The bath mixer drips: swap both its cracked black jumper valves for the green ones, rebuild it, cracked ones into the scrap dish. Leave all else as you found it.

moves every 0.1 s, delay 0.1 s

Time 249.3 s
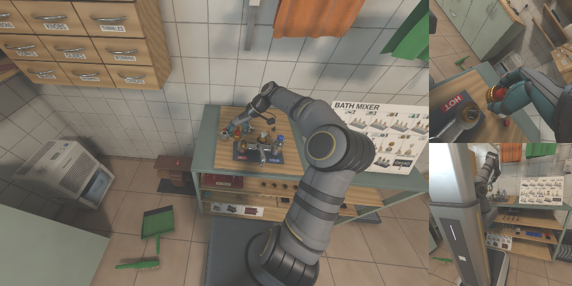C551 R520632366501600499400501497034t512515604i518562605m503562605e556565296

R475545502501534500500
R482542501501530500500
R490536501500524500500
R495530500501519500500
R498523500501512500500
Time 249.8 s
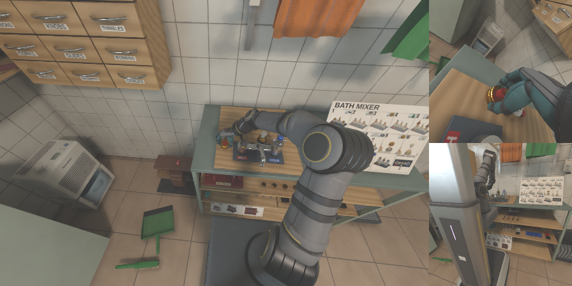C551 R509651368500600499411500546034t512515604i518562605m503562605e553563295

R499516500
R500509500500502500500t503525493
hold
hold
Rt503526493i498483496m500491498
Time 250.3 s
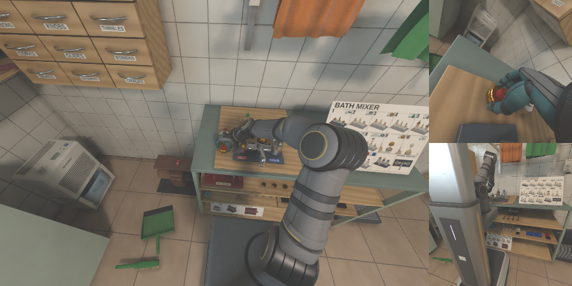C551 R509658368500600500417500555034t512515604i518562605m503562605e553564296

hold
Rt502520495i499487497m501493498
Rt501507499i501495499m501498499
Rt500499500i501500500m500501500
Ri501501500m500501500
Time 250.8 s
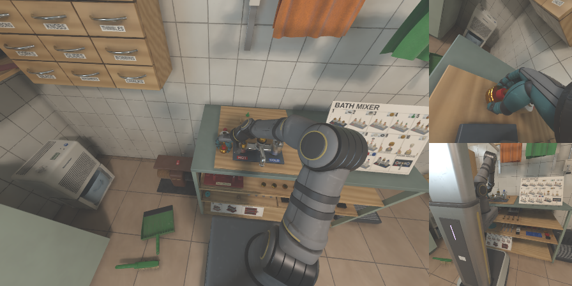C551 R509658368500600500416500555035t513515604i518563605m504563606e553564296

Rt500499500i500502500m500502500
Rt500499500i500502500m500503500
Rt500495500i500505500m500505500
hold
Rt500497500
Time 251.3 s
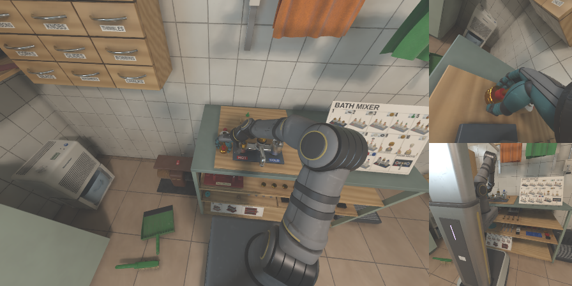C551 R509658368500600500416500555042t513511605i518566605m503567606e553564296

Rt500499500i499501500
Rt500501500
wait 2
R501493500t500503500i500497500m500497500
R501486500500501500500t500505500i500495500m500495500
R503473500500503500500t500505500i500495500m500495500
